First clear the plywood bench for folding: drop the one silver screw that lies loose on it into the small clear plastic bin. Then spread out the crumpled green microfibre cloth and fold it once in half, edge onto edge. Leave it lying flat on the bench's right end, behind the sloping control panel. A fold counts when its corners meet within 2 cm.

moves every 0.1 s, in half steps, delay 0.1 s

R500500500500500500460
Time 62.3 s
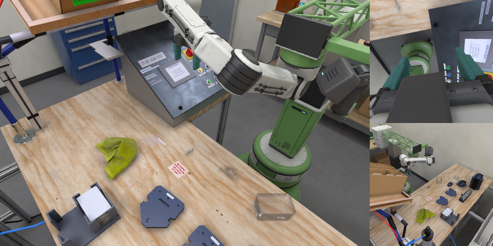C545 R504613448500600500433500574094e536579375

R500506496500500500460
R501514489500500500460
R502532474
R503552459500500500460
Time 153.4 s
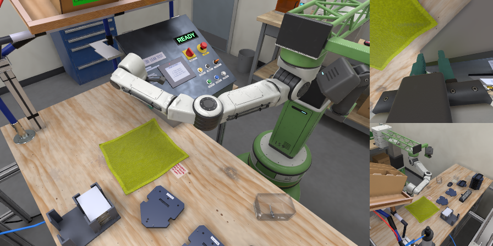C545 R468657442516597517475487596028e521618382

R524410463472452519500e528414463
R522424466476458517500e528408476
R515440476483470511500e523422487
R512466486490482506500
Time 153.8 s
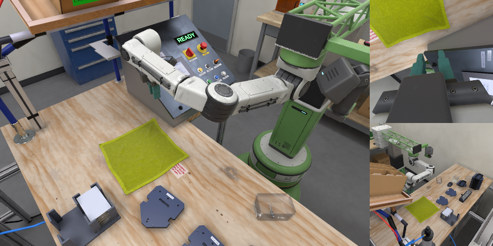C545 R472642436501600503450498586028e526604376

R505486494495492502500
hold
hold
hold
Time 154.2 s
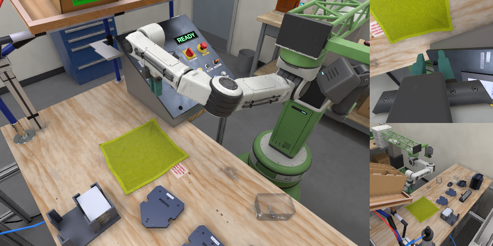C545 R473639434500600500445500584028e527598375

R500500500
hold
R503504495500500500497
R508512488
R520530474502498501500
R534552457504496502500
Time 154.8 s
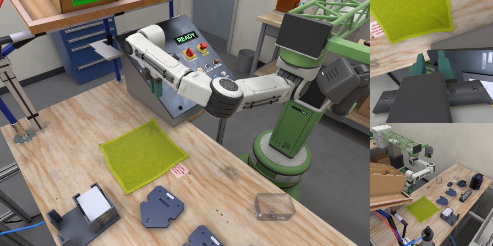C545 R474641433500600500445500584026e529601372

R547570439504496502500e552542425
R554580431504496502500e564546420
R558584426504496502500
R559588425505496503500
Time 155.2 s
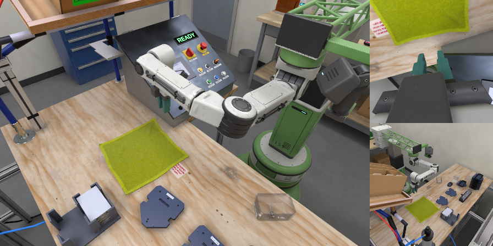C545 R484656420498600503443497582025e542611356

R559588425
R556586426504496502500
R555588429504496502500e589552449
R553590433504496502500e589552458
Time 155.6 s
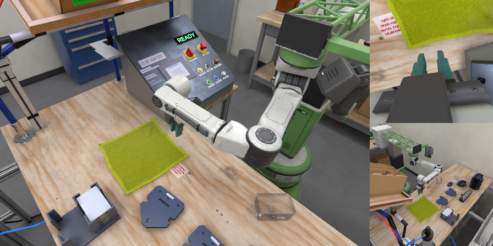C545 R495673406496600505441493580025e556622345

R540584449e571550471
R520574474502498501500e537542490
R505558494
R501540498
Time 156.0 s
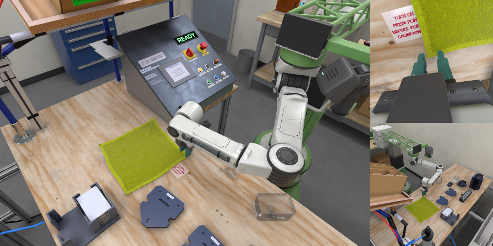C545 R503691396495600507439491579025e570632339

R500522500
hold
hold
R499502502500500500475
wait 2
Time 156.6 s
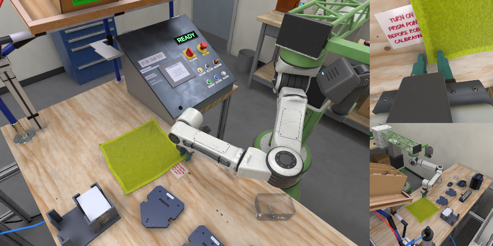C545 R503696395494600507439491579025e571635339

hold
hold
hold
hold
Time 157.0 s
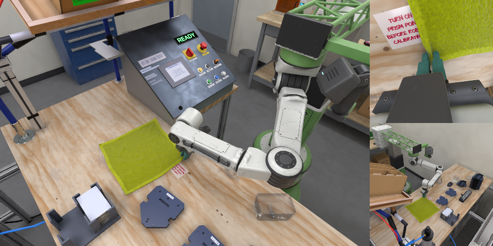C545 R502696396494600508439490579006e570635339

R502504501
R499504502
R496504507
R495504511
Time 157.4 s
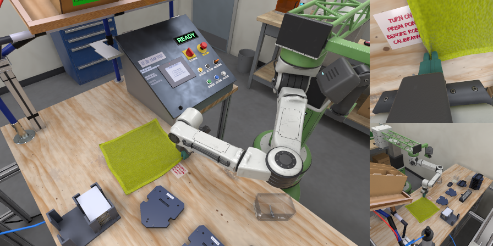C545 R502696396494600507439490579004e570635340

R494504512
R495504509
R497504505
R498504504
